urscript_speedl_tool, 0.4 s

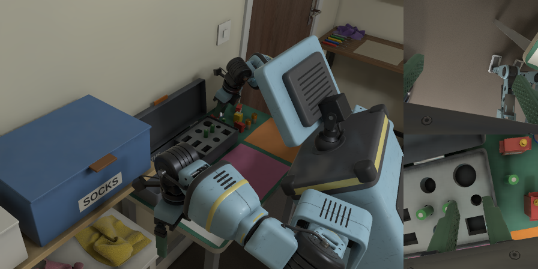R 115 839 1314, -24 95 18, 60 0 80, 30. L -20 734 624, 0 100 0, 44 0 90, 110. Base. Camera 966, 3 59 81, 100 -6 0

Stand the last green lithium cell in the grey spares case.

speedl(in_tool([0.011, 0.152, 0.067, 0.00, 0.00, 0.00]), a=5) # right
rq_move(179) # right
speedl(in_tool([0.000, 0.000, 0.000, 0.00, 0.00, 0.00]), a=5) # left
rq_move(0) # left
set_base([0.000, 0.000, 0.000])
